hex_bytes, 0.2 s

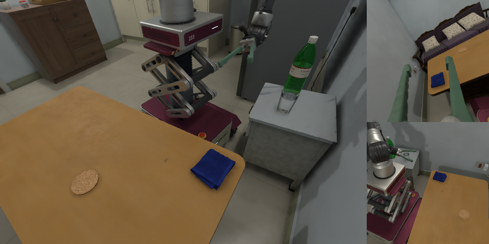R 166 277 602, -54 7 -84, -79 30 54, 96. Camera 554, -5 68 73, 100 8 0

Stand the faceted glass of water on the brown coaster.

8057FB803800800800000
